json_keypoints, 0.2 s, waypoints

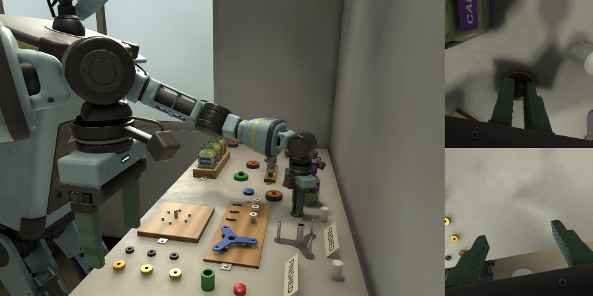R 388 -392 266, -1 1 -100, 0 -100 -1, 80. L 625 232 20, 0 -1 -100, 50 -86 1, 13. Base. Camera 605 -724 494, -22 93 -28, 97 22 0
{"right": {"points": [388.8, -392.9, 385.8, 388.0, -341.8, 266.3, 387.9, -441.8, 265.3]}, "left": {"points": [625.6, 233.3, 140.3, 633.7, 217.6, 20.5, 617.0, 246.4, 20.2]}, "base": [0.0, 0.0, 0.000]}

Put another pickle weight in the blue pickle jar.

{"left": {"points": [622.0, 235.7, 170.3, 628.8, 222.7, 50.5, 615.1, 246.1, 50.2]}, "base": [-0.1, -0.1, 0.000]}
